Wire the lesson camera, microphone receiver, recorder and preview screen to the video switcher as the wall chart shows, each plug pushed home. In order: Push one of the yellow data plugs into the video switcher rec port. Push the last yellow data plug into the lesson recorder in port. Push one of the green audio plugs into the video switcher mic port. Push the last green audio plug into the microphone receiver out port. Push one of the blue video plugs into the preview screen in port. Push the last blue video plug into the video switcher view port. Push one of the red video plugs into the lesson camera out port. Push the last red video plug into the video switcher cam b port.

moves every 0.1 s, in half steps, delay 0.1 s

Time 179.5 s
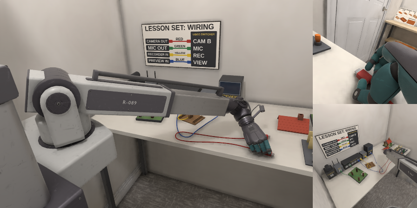C525 R600650429542587473485478404007t518530604i518566605m506536587r492531578l482532571e558606459

R498508499522500496500t498497500
R498508499521500497500t499497500i499502500
R500508500518500498500t499497500
R502506501516500498500
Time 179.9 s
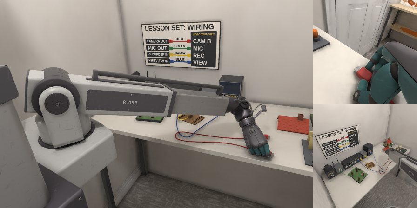C525 R599651428544589488484494401010t517528603i517568605m506536587r492531578l482532571e557603454

hold
R501504503503500499500
Rt501500501
Rt501503500i500497500
Rt501504500i500496500
Rt501505500
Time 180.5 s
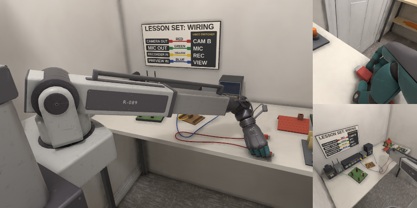C525 R599651428545589493484500401011t517527604i517568605m506536587r492531578l482532571e556601451

Ri500496500
Rt500500499i500498499
Rt500506497i501492496m500499497r500499497l501500497
Rt501512494i503487493m500498496r500499496l502499496
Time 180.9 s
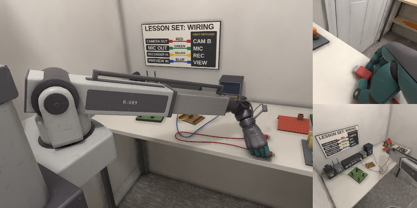C525 R599651429545589493484500401006t518530604i518565605m506536587r492531578l482532571e556601451

Rt501514494i503486493m500498496r500499496
Rt502514494i503486493m500498496r500499496l502499496
Rt502516493i502486493m501498496r500499496l502499496
Rm501499496r500499496
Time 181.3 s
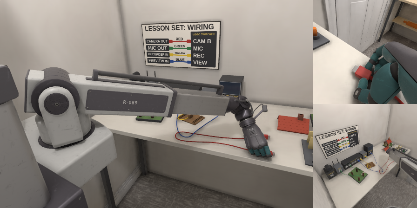C525 R599651429545589493484500401002t518531603i520562603m506534582r492530575l483531566e556601451

Rm500499496r500499496l501499496
Ri498486492m500499496r500499496
Rm500499496r500499496l500500497
R502500501i496485491m500499496r500499496
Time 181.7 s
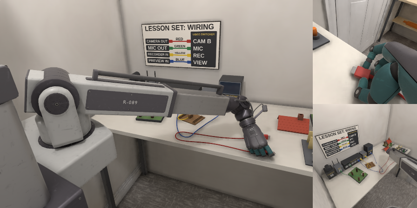C525 R599651429545589493484500401000t518532604i526562604m507532577r492529570l484530561e556601451

R502494501
R500488500t504515491m500500497r500500496l500501499
R500482500t504510494i502489495m500500497l500501499
R502480501t502506495i501494497l500501498
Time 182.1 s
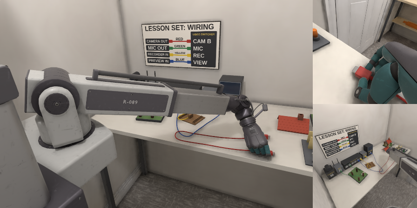C525 R599650429545589493484500401000t518533605i518563604m507531573r492528567l483530559e556600451

R502476501t501506496m500501498r500500497
R502474501
R500472500r500501498
R499480502
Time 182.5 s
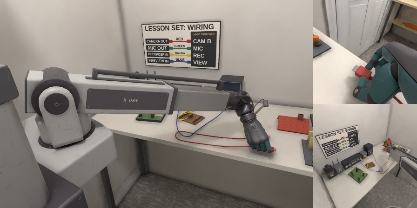C525 R600645429545589493484500401001t520532604i518564605m507532570r492528564l483531556e556595451

hold
R502498501
hold
hold
hold
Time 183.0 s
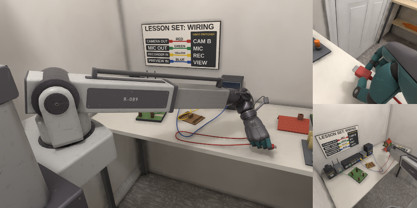C525 R600642429545589493484500401002t520532604i518564605m507532570r492529564l483531556e556593451

R493490507500496500500
R485476514500492500500
R474458524500486500500
R464444531500480500500
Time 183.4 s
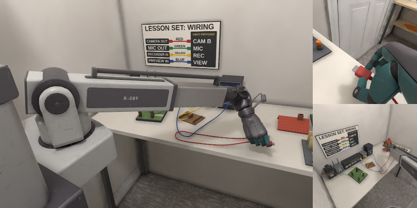C525 R598640430545589494487500401002t520532604i518564605m507532570r492529564l483531556e553591452

R454432536500474500500t499506497
R452424540500472500500t499507496i501492496
R449422543500472500500
R450422546500472500500t500509496i502490496
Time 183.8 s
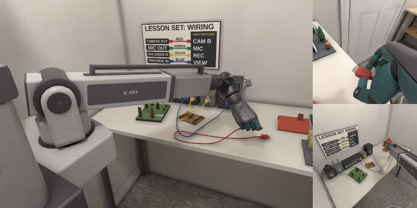C525 R587623439545589503507500400001t519532604i518564605m507532570r492529564l483531556e539578453

R446428548500472500500t501510495i502489495
R444434551502474501500t501512494i502487493
R440442553502474501500t502514493i503486492
R436448558502474501500t501515492i503485491
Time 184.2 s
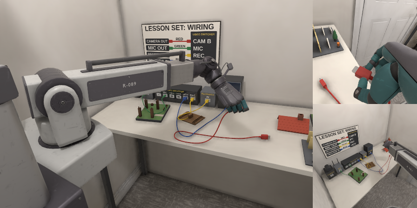C525 R575608450544589513527500404001t518532604i518563604m507532570r492529564l483531556e523564456

R434450562500476500500
R434452562500476500500
R434452562502476501500i502486492
R434452562502476501500
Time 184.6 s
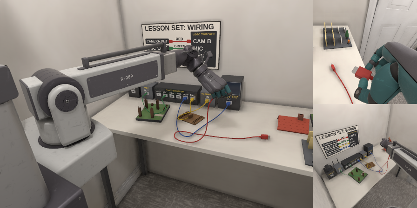C525 R560597463540589520545500411001t517532604i519562604m507533570r492529564l483531556e507555460

R434452562502474501500
R434454562502474501500
R436460563502476501500
R435466567502476501500
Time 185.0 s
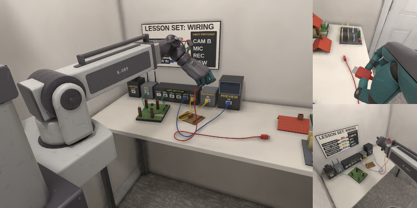C525 R545586476536589528561501420000t517532604i518562604m507533570r492529564l483531556e492546464

R435476572502476501500
R434488573501476503500
R432494575502476504500
R432496575503476502500t503515491
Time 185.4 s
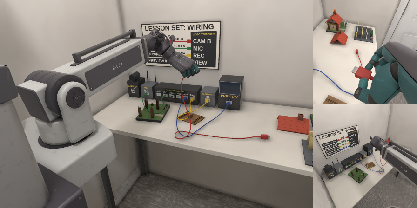C525 R530581492530589534574501432000t517532604i518562604m507533570r492529564l483531556e479542470

R429498573502476501500
R426500571502476501500
R422500568501476503500
R422500566501476503500
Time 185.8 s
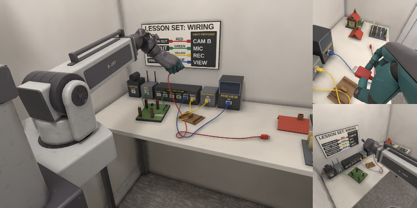C525 R513581507523589539584502446001t518532604i518563604m507533570r492529564l483531556e467541477

R420498562501476503500
R418498558501476503500
R422500551501478503500
R432500543502480501500
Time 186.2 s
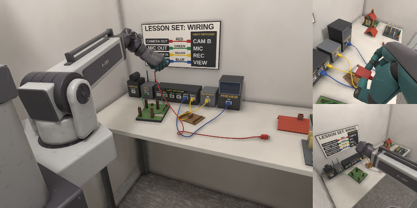C525 R494580520515589542592502462001t518532604i518563604m507533570r492529564l483531556e454540482

R451500530502484501500
R467500516501490503500
R486500507t501514492i502488494
Rt501509495i501493497
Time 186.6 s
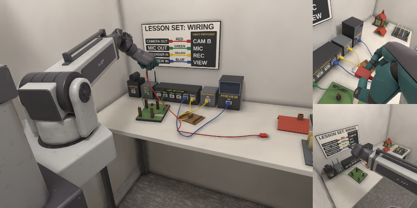C525 R484580526511589544596503471001t518532604i518563604m507533570r492529564l483531556e446540484

R504500501502498501500t501507496i501495498
R504500501
hold
Rt500506496i501493497
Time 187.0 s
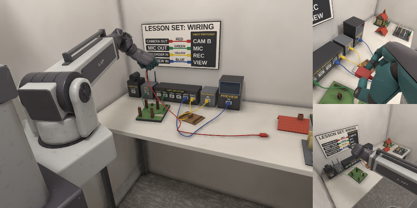C525 R484580526510589545596503472001t519532604i518564605m507533570r492529564l483531556e446540484

hold
hold
R506502499
hold
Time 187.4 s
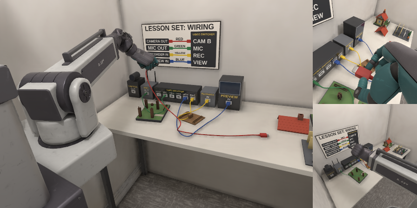C525 R484580526510589545596504472001t518532604i518564605m507533570r492529564l483531556e446540484

R503500499
hold
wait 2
R494506508500498500500
R482512517500496500500
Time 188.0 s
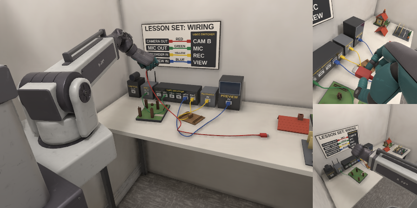C525 R484580526510589545596503472001t518532604i518564605m507533570r492529564l483531556e446540484

R464518524499492502500
R450526527501486503500
R435532531501482503500
R427536533501482503500t500507496i501492496
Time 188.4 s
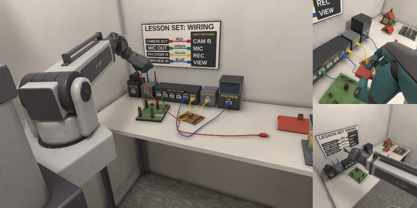C525 R474585531506589545598504480001t518532604i518564605m507533570r492529564l483531556e441543486

R423538535501480503500t501509495i502490495
R423538535501480503500t501510494i502489494
R425538536501480503500t501512494i502487494
R427538537501480503500t502513493i503486493
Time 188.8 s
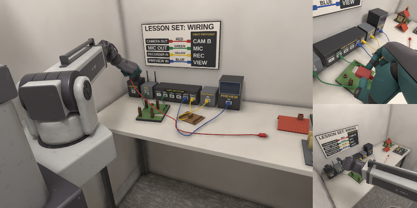C525 R457593539499589546600505494001t518532604i518563605m507533570r492529564l483531556e430549489

R428538538499482504500t502515492i503485492
R433540539499484504500
R443546541
R456552540
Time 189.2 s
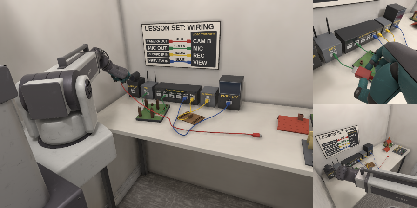C525 R441602547492589545600507506000t518532604i518563605m507533570r492529564l483531556e420556494

R469556542501506503500
R481562543501512503500
R487564544501514503500
R491562545501516503500
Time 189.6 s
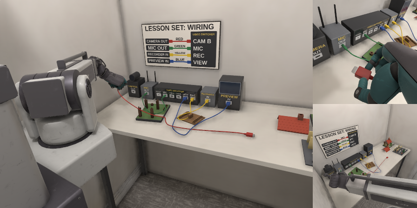C525 R434615557493589546600508500000t518532604i518563605m507533570r492529564l483531556e412566504

R496554548499516502500
R503546553500516500500
R514536558503518499500
R522528561504518501500t502514492i503487493
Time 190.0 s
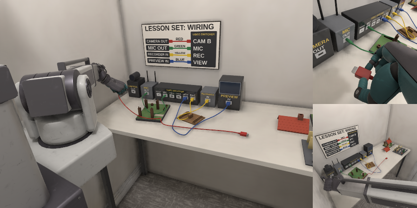C525 R433627568498589546599508488000t518532604i518563605m507533570r492529564l483531556e409576518

R526520558503516499500t501509495i501491496
R526514551503514499500t502510494i501490495
R520508538503510499500t501506496i499494497
R512504525502506501500
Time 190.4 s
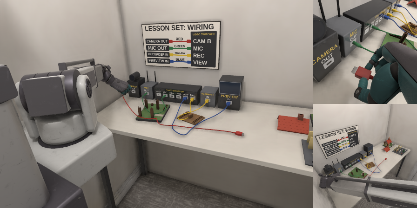C525 R438631580504588548597508476001t518532604i518563605m507533570r492529564l483531556e410582533

R507502512
hold
hold
hold
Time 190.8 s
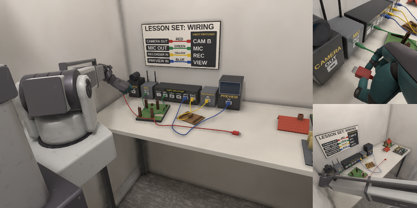C525 R439631582505587548596509475001t518532604i518564605m507533570r492529564l483531556e411582537

hold
hold
hold
hold
hold
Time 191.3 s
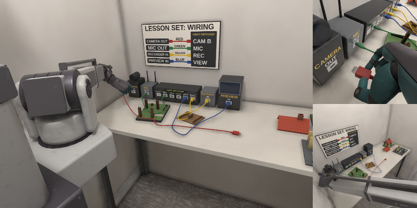C525 R439631582505587549596509475001t518532603i518564605m507533570r492529564l483531556e411582537

R504504505500502500500
R507512512
R508520520502504501500
R511526527504508501500
R513530531504508501500
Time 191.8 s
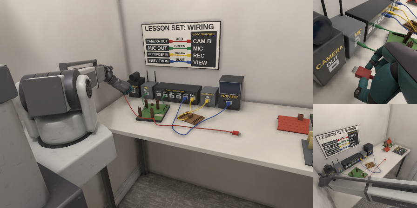C525 R440634585505587549596509473001t518532603i518564605m507533570r492529564l483531556e412585540

R513530531502508501500
R510524524502506501500
R507514514
R504506505
